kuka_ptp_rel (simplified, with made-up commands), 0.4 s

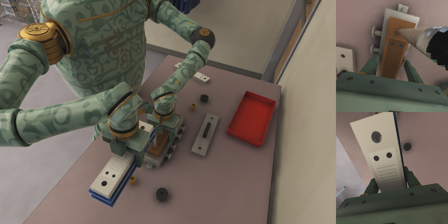R joints 87 58 -75 110 132 -123 -9, 441 -289 230, 0 0 -100, 97 23 0, 59. L joints 87 0 -107 88 107 -86 39, 385 -60 58, 0 0 -100, -97 -23 0, 70. Torso joints 382. Base. Camera 705 -496 752, -40 57 -72, 79 61 5

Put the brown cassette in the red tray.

R: PTP_REL {A1 -0.01, A2 -0.02, A3 0.00, A4 -0.06, A5 -0.01, A6 0.00, A7 -0.03}
R: GRIP(49.5)
L: PTP_REL {A1 -0.09, A2 -0.01, A3 -0.01, A4 -0.14, A5 -0.23, A6 0.09, A7 -0.13}
L: GRIP(39.1)
